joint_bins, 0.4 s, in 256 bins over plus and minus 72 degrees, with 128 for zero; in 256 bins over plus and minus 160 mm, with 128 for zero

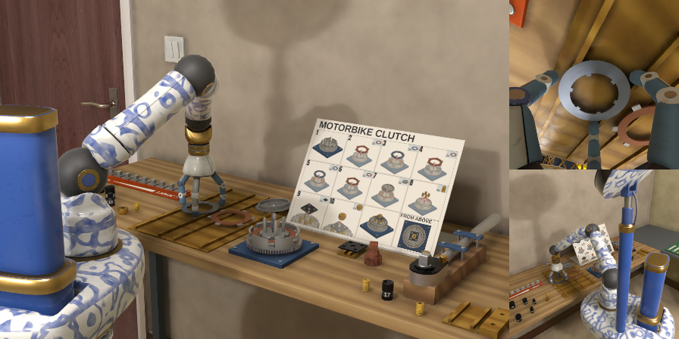R joints 45 53 52 95 -49 56 135, 556 -100 19, 0 1 -100, -36 -93 -1, 111, tips 0 -63 147, 55 31 146, -55 31 147. Torso joints 537. Base. Camera -1280 -765 693, 92 25 -28, 26 -96 0

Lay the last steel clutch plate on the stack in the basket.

128 128 127 128 128 127 128 188 128 131 127 125 126 128 130 127 127 128 128 128 128
